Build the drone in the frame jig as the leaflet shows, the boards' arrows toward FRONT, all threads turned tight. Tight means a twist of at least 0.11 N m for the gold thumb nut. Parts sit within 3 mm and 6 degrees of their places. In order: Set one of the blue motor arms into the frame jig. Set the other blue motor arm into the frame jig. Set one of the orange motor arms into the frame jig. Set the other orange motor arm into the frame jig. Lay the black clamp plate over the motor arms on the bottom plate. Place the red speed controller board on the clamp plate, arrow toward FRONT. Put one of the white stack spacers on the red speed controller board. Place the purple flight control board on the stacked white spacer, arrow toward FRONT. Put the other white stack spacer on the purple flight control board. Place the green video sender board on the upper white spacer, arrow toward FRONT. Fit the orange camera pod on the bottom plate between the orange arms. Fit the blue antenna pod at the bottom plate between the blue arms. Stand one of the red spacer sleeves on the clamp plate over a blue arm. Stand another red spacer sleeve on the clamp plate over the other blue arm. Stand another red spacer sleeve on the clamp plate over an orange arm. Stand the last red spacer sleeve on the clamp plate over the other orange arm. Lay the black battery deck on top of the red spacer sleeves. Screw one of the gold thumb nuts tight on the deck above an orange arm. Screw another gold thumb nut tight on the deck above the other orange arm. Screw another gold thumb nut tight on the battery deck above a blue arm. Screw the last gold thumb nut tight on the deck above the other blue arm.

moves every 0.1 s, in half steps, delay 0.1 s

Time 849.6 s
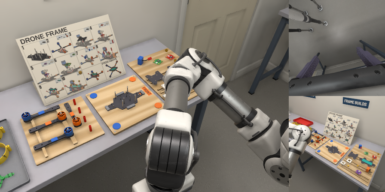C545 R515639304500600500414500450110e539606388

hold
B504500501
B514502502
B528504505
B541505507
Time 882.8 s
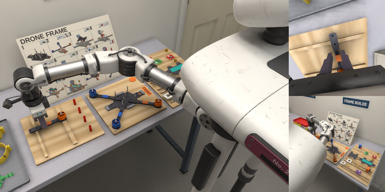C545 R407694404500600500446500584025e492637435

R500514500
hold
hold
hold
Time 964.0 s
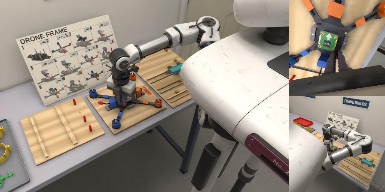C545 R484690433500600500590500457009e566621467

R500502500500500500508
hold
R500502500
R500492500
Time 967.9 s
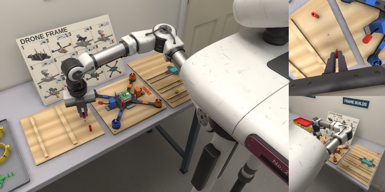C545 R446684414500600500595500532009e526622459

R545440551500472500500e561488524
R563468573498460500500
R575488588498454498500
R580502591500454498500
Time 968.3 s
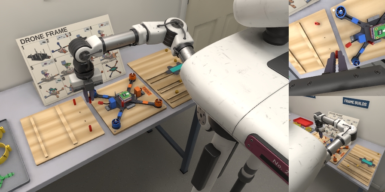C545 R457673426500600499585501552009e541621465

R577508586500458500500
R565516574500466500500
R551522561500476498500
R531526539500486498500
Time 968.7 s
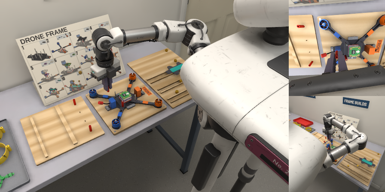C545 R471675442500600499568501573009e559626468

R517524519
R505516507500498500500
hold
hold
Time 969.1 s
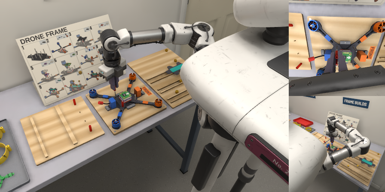C545 R474679446500600499565500576009e562627469

R500500498
hold
R500502500
R500504500
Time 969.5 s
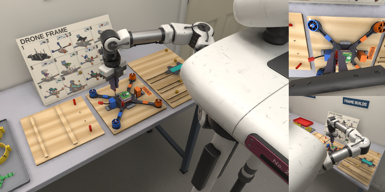C545 R474679446500600500565500576009e562628469

R500508500
R500510500
R500512500
R500512500
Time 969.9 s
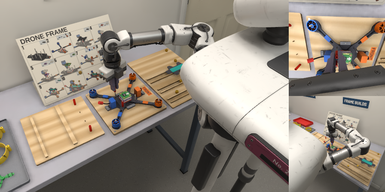C545 R474681446501600500565500576009e562628469

R500512500
R500512500e502514502
R500512500
R500512500
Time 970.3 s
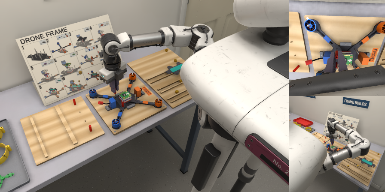C545 R475684446500600499565500576009e562631469

R500512500
R500512500
R500512500
R500512500
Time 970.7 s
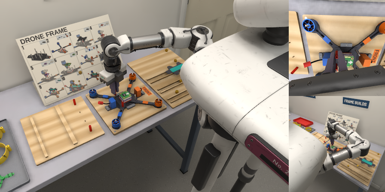C545 R474686446500600499565500576009e562632470

R500512500
R500512500
R500512500
R500512500
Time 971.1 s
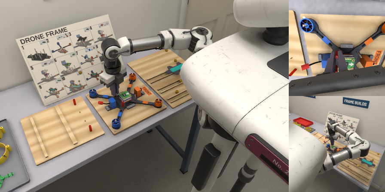C545 R474689446500600500565500576009e562633470

R500512500
R500510500
hold
hold
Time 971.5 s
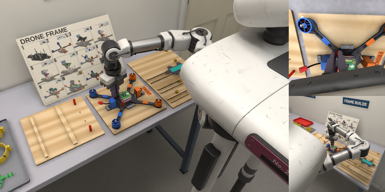C545 R475690446500600500565500576009e562634470

R500504500500500500510
R500504500500500500508
hold
hold
R500484500
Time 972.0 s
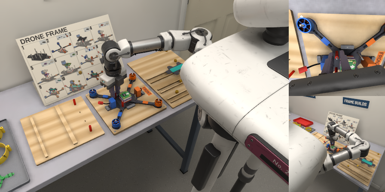C545 R475691446500600500565500576017e562634470

R498460500
R484442497500504500500
R461440492500508500500
R426454484500514500500
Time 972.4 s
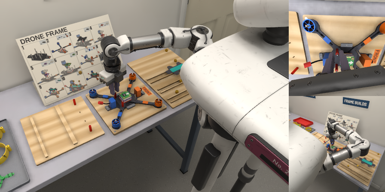C545 R473683446500600500566500575017e558629469

R392472479502520500500
R373490474502524500503
R367498472502524500500
R379508475500522500500
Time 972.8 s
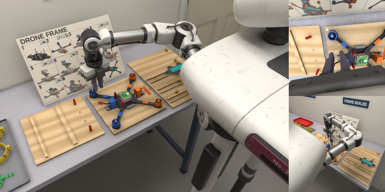C545 R451677441500600500576500565018e534625464

R394520478500520502500
R423530485502516502500
R456532494
R482526499502504502500
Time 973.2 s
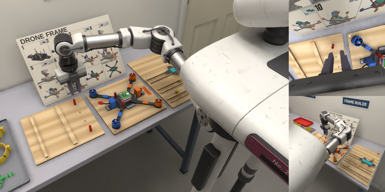C545 R432681437501600500584500555020e519628457

hold
R498504500500500500500
hold
hold
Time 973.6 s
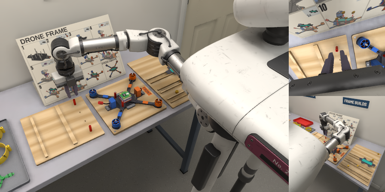C545 R430684437500600500584500554020e519629457

hold
R502516498
R500530498
R500540498
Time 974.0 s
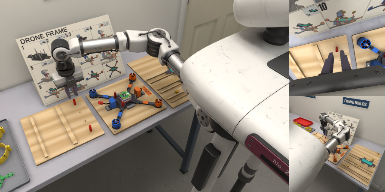C545 R430687437500600500584500554020e518630457

R500538500
R500532500
R500524500500500500480
R500514500
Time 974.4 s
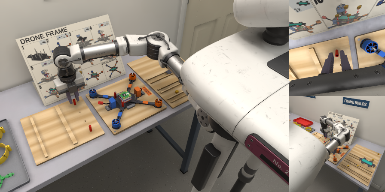C545 R430693437500600500584500554020e518633457

hold
hold
hold
hold
hold
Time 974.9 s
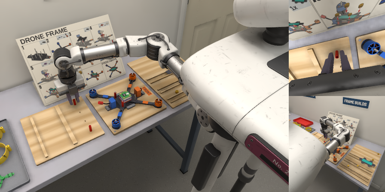C545 R430694437500600500584500554020e518633457

hold
hold
hold
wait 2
R500474500e502496500
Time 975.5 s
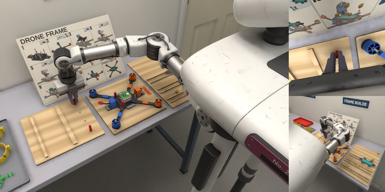C545 R430694437500600500584500554009e518633457

R506448503
R525426509500504500500
R550422516500506500500
R585440526500510500500
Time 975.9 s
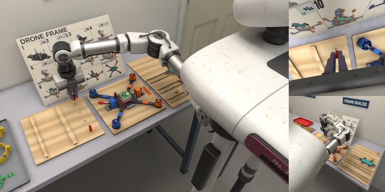C545 R432685438500600500585500553009e520630458

R611468536498512500500
R627490541498514500500
R631498541498516500500
R631500541498516498500
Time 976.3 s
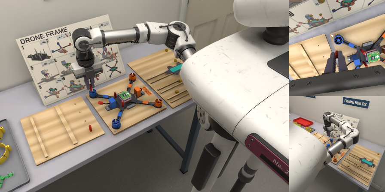C545 R456677445499600500589501545009e547624467

R629502541498516498500e632508515
R615504536498512498500
R596506531498510500500
R567510521500508500500
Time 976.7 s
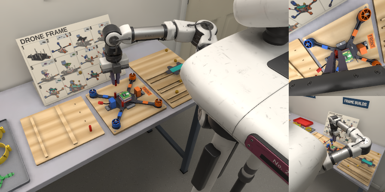C545 R480677453499600500593500537009e572626468

R540516512500506500500
R518512503
hold
R500500500
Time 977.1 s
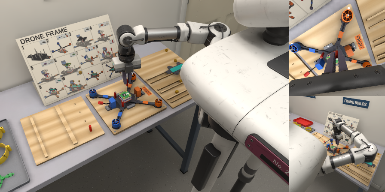C545 R488679455499600500594501533009e578627468

hold
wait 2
R498504500500500498500
R498508500
R500510500
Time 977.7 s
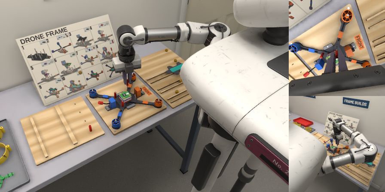C545 R488679455500600500594500533009e577627468

R502512500
R502512500
R500512500
R500512500
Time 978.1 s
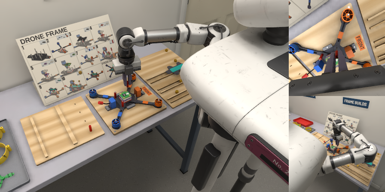C545 R488682455500600500594500533009e577628468

R500512500
R500512500
R500512500
R500512500
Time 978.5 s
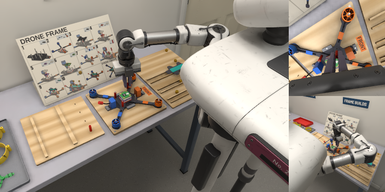C545 R488684455500600500594500533009e577629468

R500512500
R500512500
R498512500
R500512500
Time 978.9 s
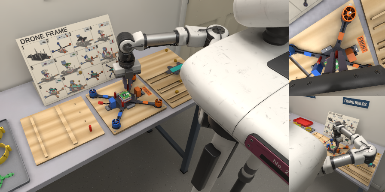C545 R488687455500600500594500533009e577630468

R500512500
R500512500
R500512500
R500510500
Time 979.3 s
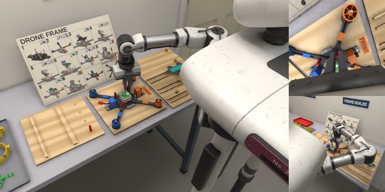C545 R488689455500600500594500533009e577631469

R500508500
hold
hold
R500500500
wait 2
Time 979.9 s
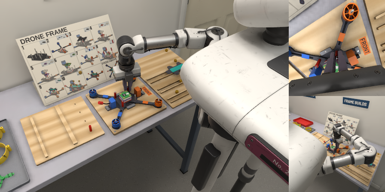C545 R488690455500600500594500533009e577631469

hold
R500500500500500500510
R500500500500500500507
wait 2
R500498500
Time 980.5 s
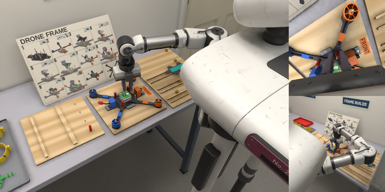C545 R488690455500600500594500533016e577631469

R500480500
R498460498
R490444486500498500500
R480442468500496500500
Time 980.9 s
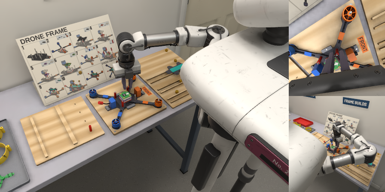C545 R487684454500600500594500534016e576628468

R463456438500492500500
R448474413500490500503
R436488398500488500500
R435496394500486500500
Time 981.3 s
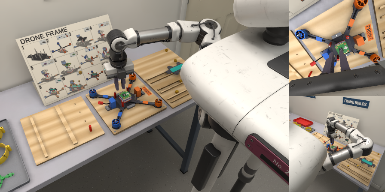C545 R477677438500600500592500540019e563623468

R435500392500486500500e392494488
R435502392500486500500
R435502394500488500500
R438506399500488502500
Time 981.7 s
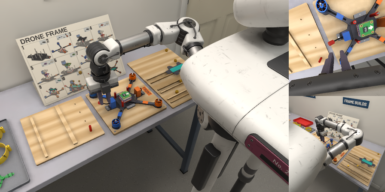C545 R466677419501600501588499548019e546621466

R448516413500490502500
R458526433498492502500
R473530458498494500500
R486528479
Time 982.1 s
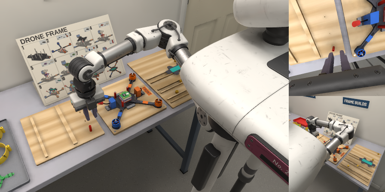C545 R455682402500600500584500554019e525622459

R497518493
R500508498
hold
hold
R498516502
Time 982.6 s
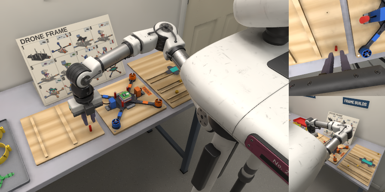C545 R454684401500600500584500554019e524623459

R496530501
R496540501
R498538502
R500532500
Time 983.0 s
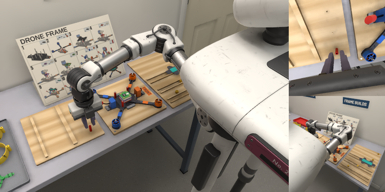C545 R454690401500600500584500554019e523625459

R500524500500500500481
R500512500
R500504500
hold
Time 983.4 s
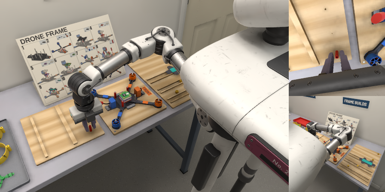C545 R454694401500600500584500554014e523628459

hold
hold
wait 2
R500474500
R504444503e510482502
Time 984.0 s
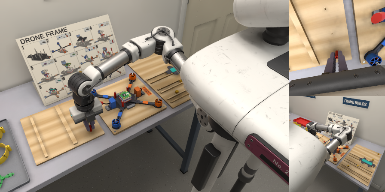C545 R454694401500600500584500554009e523627459

R515414515500496500500
R533406531500492500500
R557422556500488500500
R577454576500482500500
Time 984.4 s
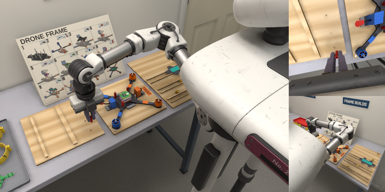C545 R457679404500600500583500556009e528622460

R594482591498478498500
R602496595498478498500e634526534
R602504597500480498500e638532524
R600510595500480498500e636536514
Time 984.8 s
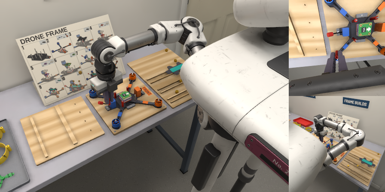C545 R477673423500600499573501568009e560624468

R590516584500484498500
R574520569500488500500
R548526548
R527526528500496500500
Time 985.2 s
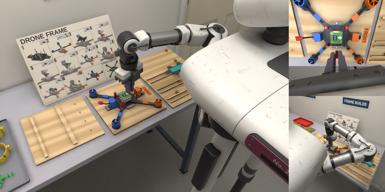C545 R493676438500600500566500575009e578629468

R510518510
hold
R500500500
hold
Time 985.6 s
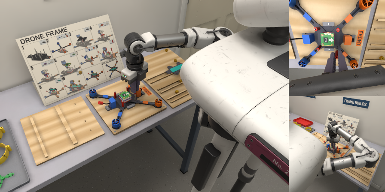C545 R497679442500600500565500576009e583632467

hold
R500502500
R500504500
R502508500
R500510500
R500512500
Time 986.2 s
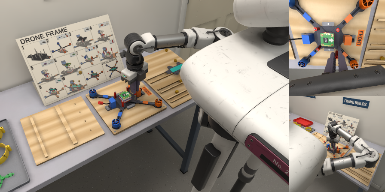C545 R497680442500600499565500576009e583632468

R500512500
R500514500
R500512500
R500512500
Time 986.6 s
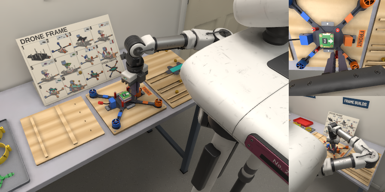C545 R497683442500600500565500576009e583633468

R500512500
R500512500
R500512500
R500512500
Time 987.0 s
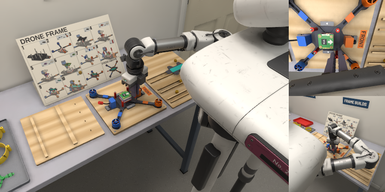C545 R497685442500600500565500576009e583635468

R500512500
R500512500
R500512500
R500512500
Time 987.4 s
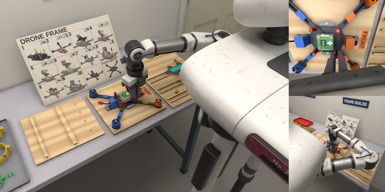C545 R497688442500600500565500576009e583636468

R500512500
R500512500
R500510500
hold
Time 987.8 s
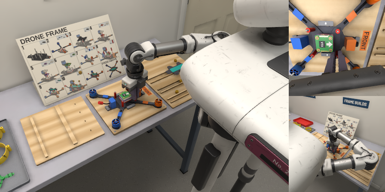C545 R497690442500600500565500576009e583637468

hold
R500500500
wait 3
R500500500500500500510
R500500500500500500507
hold
hold
